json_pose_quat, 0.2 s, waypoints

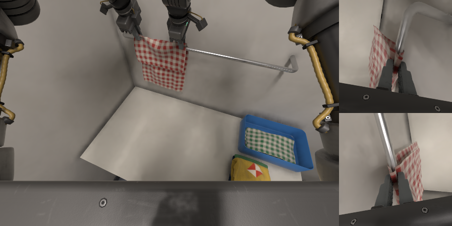R 667 -53 478, 39 -16 -91, -84 34 -43, 11. L 746 145 478, 39 -16 -91, 84 -33 43, 12. Base. Head 0 56. Camera 120 1 759, 56 0 -83, 0 -100 0
{"right": {"position": [0.667, -0.053, 0.478], "rotation": [0.121, -0.545, 0.810, -0.181], "gripper": 0.011}, "left": {"position": [0.746, 0.145, 0.478], "rotation": [0.180, 0.808, 0.548, 0.122], "gripper": 0.012}, "base": [0.000, 0.000, 0.000], "head": [0.001, 0.977]}

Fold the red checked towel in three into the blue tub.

{"right": {"position": [0.668, -0.054, 0.478], "gripper": 0.005}, "left": {"position": [0.747, 0.144, 0.477], "rotation": [0.180, 0.808, 0.547, 0.122], "gripper": 0.005}}
